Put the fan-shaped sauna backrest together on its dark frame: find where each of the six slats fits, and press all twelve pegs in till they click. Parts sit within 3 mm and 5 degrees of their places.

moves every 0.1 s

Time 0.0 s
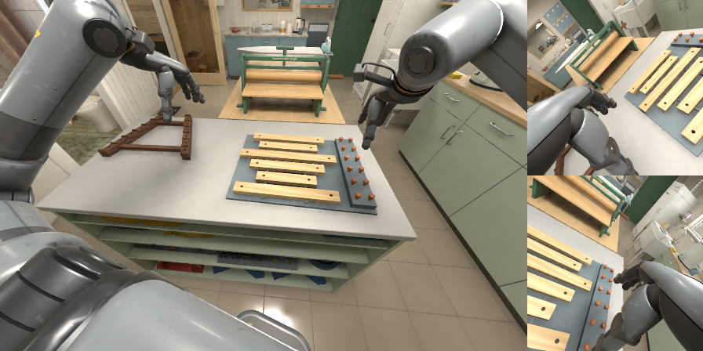C546 R566560348500600501538499593096t517487622i529606624m506607625r482607621e612543261 L449550361500600500463500407096t517513622i529394623m506393625r482393621e386558291 E522546

hold
R500497500 L500497500
R500490500e500491500 L500490500e500491500
R500482500e500482500 L500482500e500482500
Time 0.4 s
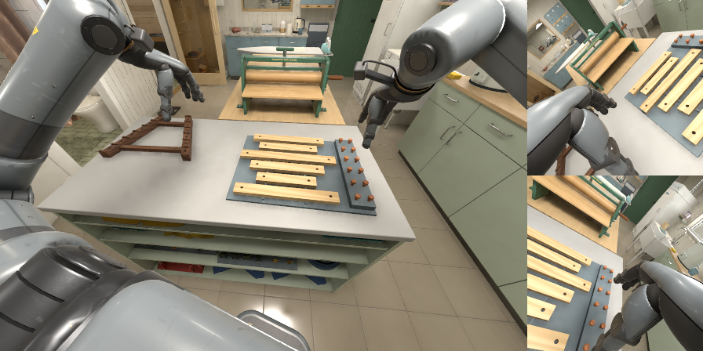C546 R566559348500600501538499593096t517487622i529606624m506607625r482607621e612544261 L449550361500600500463500407096t517513622i529394623m506393625r482393621e387559291 E522546

R500477499e500477500 L500477499e500477500
R500475499e500477500 L500475499e500476501
R500476500e500477500 L500476499e500477501
R500480500e500480500 L500480500e500480500
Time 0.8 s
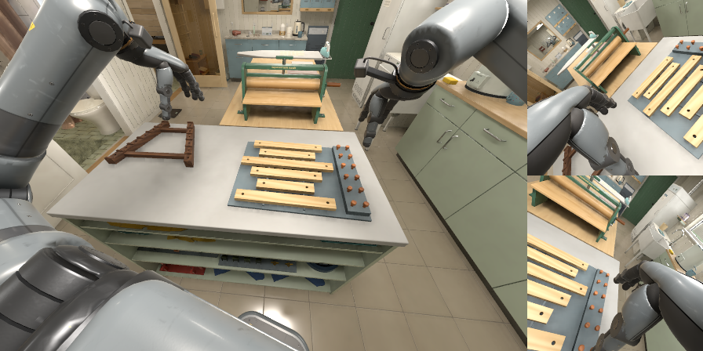C546 R566558348500600501538499593096t517487622i529606624m506607625r482607621e612543261 L449548361500600500463500407096t517513622i529394623m506393625r482393621e387558291 E522546

R500485500e501483499 L500486500e500484499
R500493500e501490499 L500493500e500492499
Le499498498
hold
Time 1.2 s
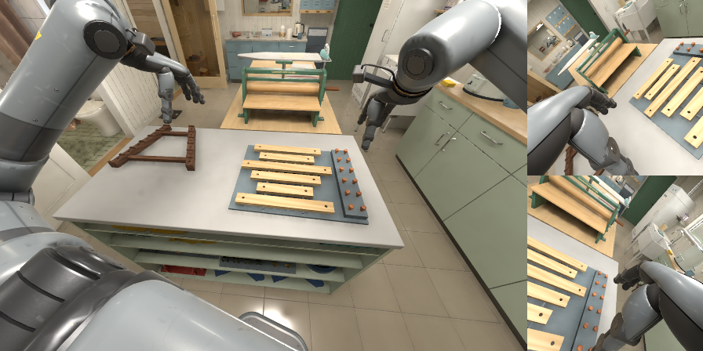C546 R566560348500600501538499593096t517487622i529606623m506607625r482607621e612543261 L449551361500600500463500407096t517513622i529394623m506393625r482393621e386559291 E522546

hold
hold
hold
B501500497
B501500491
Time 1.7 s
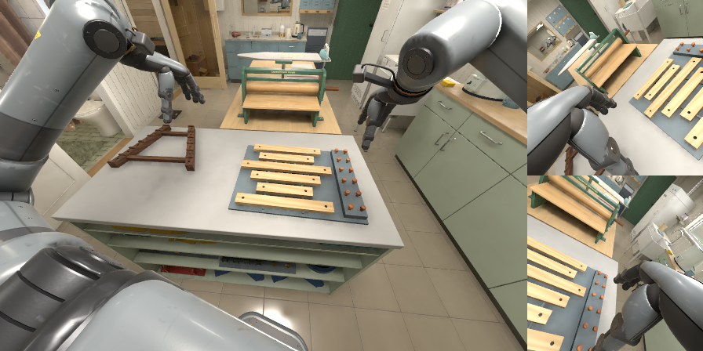C546 R566560348500600501538499593096t517487622i529606623m506607625r482607621e612543261 L449550361500600500463500407096t517513622i529394623m506393625r482393621e386559291 E522546

B502500483
B504500475
R502500499 L502500500 B505500469
L503500501 B506500463
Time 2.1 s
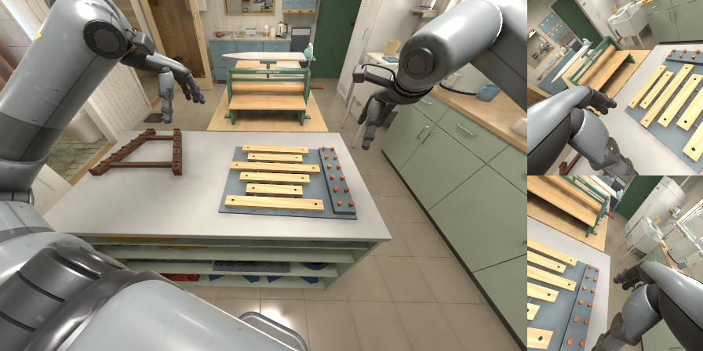C546 R566560347500600501538499593096t517487622i529606623m506607625r482607621e612543262 L449551361500600500463500407096t517513622i529394623m506393625r482393621e385559289 E522546

R502500500 B507500457
B507500452
B508500447
B509499442
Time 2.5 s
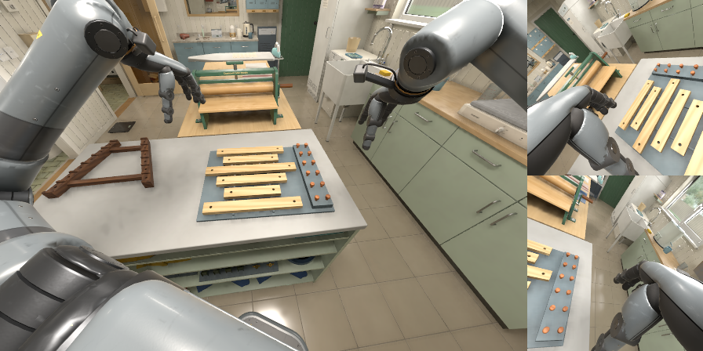C546 R567560347500600501538499593096t517487622i529606623m506607625r482607621e612543263 L449550361500600500463500407096t517513622i529394623m506393625r482393621e385558288 E522546

R501500499 B510499437
L502500500 B511499433
B511499429
B511499425
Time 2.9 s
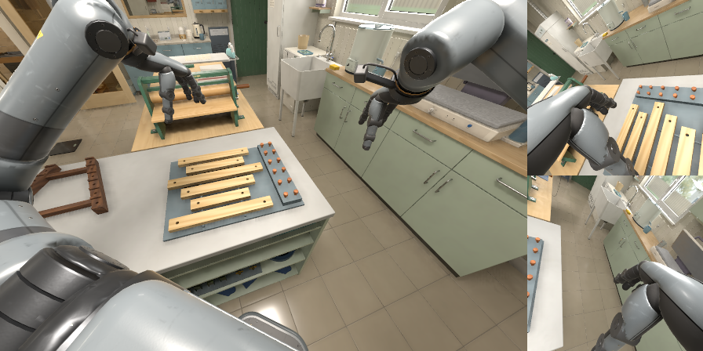C546 R567560347500600501538499593096t517487622i529606623m506607625r482607621e611543263 L449551361500600500463500407096t517513622i529394623m506393625r482393621e384558287 E522546

B512499422
B513499421
B513499419
R501500500 B513499417
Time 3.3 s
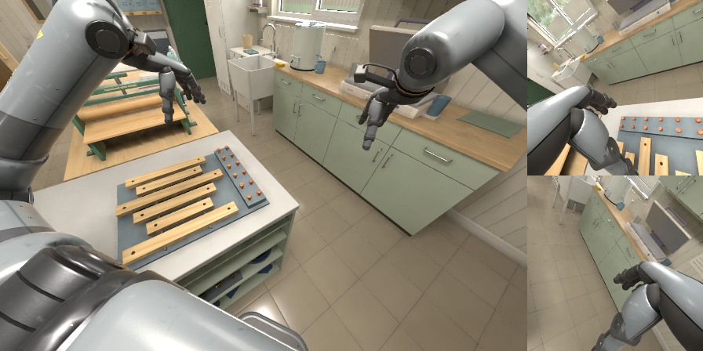C546 R567560347500600501538499593096t517487622i529606623m506607625r482607621e611543263 L449551361500600500463500407096t517513622i529394623m506393625r482393621e384558286 E522546

B513499416
L501499499 B513499416
B513499416
B513499417
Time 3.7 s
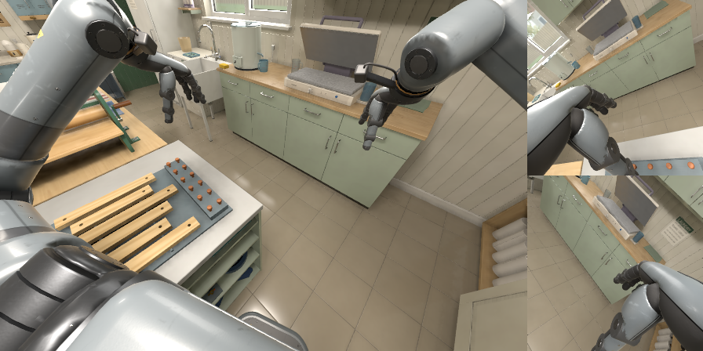C546 R567560347500600501538499593096t517487622i529606623m506607625r482607621e611543263 L450550361500600500463500407096t517513622i529394623m506393625r482393621e384558287 E522546

B513499419
B512499422
B512499424
B511499427
